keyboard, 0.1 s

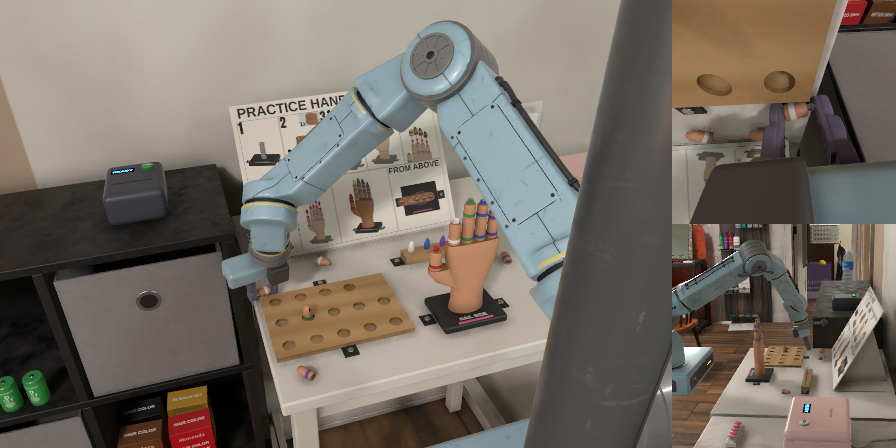R -133 592 781, -11 96 24, -89 1 -46, 29. Base. Camera 608, -2 51 86, 100 3 0

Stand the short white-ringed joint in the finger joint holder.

> r2 x4
